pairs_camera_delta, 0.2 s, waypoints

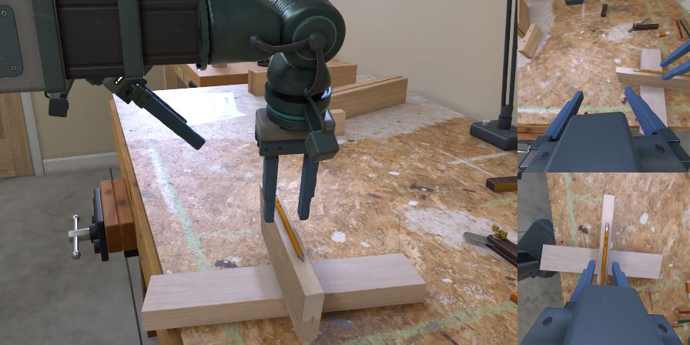R 34 47 648, -4 79 61, 99 -6 15, 32. L -103 -61 743, 64 54 54, 39 37 -84, 80. Camera 1304, 0 -92 -39

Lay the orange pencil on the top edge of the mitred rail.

R: position x=+1 y=-15 z=-12 rotation rx=+12.5 ry=-0.6 rz=+1.5 | L: position x=+0 y=+0 z=+0 rotation rx=+0.0 ry=+0.0 rz=+0.1
